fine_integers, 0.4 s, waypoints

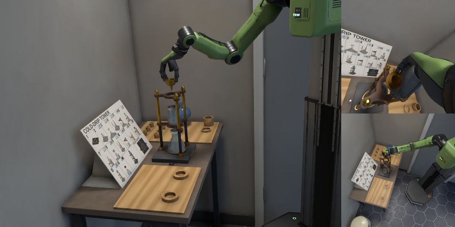R 484 -438 378, 0 0 -100, 29 -96 0, 48, tips 14 13 124, 23 76 125, 6 75 125, -10 44 55. Base. Camera 1311 1013 780, -46 -83 -32, -86 51 -8
48427,-43841,37761,31071,4549,48,4768,1404,1313,12429,2332,7620,12511,592,7540,12537,-983,4367,5516,0,0,0

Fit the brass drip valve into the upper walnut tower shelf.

48279,-44028,37640,31130,4325,-55,3291,1566,3506,12076,2300,6487,12330,572,6522,12304,-982,4375,5519,-1,0,1
